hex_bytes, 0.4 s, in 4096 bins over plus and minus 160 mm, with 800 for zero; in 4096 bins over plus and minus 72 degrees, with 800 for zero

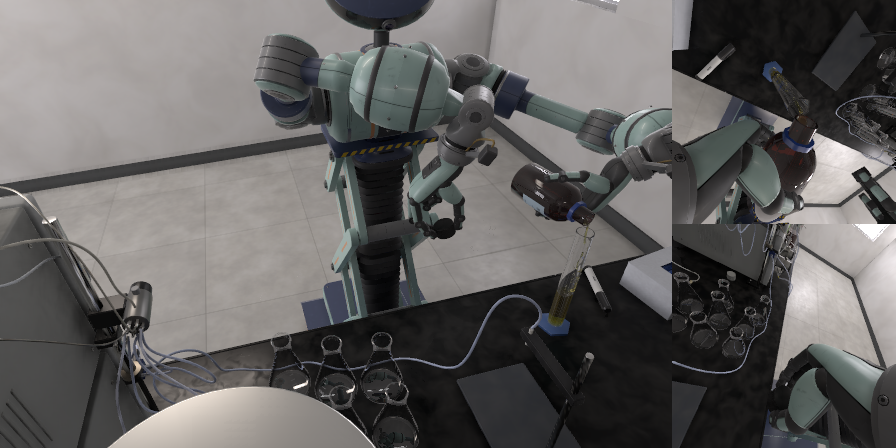R 160 504 647, 33 94 -2, -94 33 11, 28, tips 15 22 124, 24 65 125, 7 65 125, -10 43 56. L 369 491 716, -98 1 18, -2 -100 -5, 61, tips 17 -12 125, 21 -88 127, 4 -88 126, -13 -88 122. Camera 1594, -4 60 80, 100 6 0

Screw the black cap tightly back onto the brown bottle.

800800800800800800DD3800800800800800800800800800800800800800800800800800800843800800800800800800800800800800800800
